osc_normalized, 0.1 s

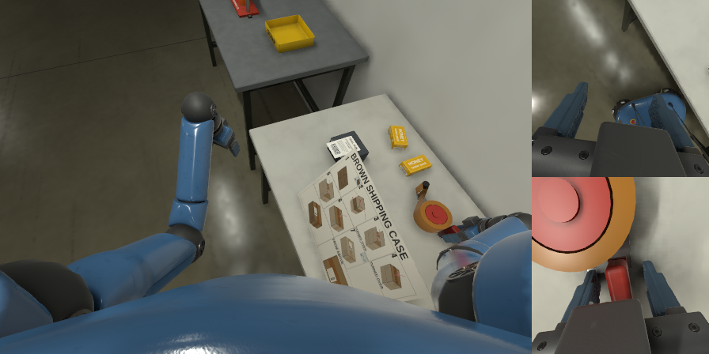R 333 -666 797, 18 10 -98, 48 -88 0, 57. L 556 134 1016, 22 -10 -97, -44 -90 -1, 80. Base. Head 0 61. Camera 95 0 1654, 48 0 -88, 0 -100 0

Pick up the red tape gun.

[-0.005, 0.002, -0.001, 0.000, 0.000, 0.000, 0.65, 0.000, 0.000, 0.000, 0.000, 0.000, 0.000, -0.70, 0.000, 0.000, 0.000, 0.000, 0.000]
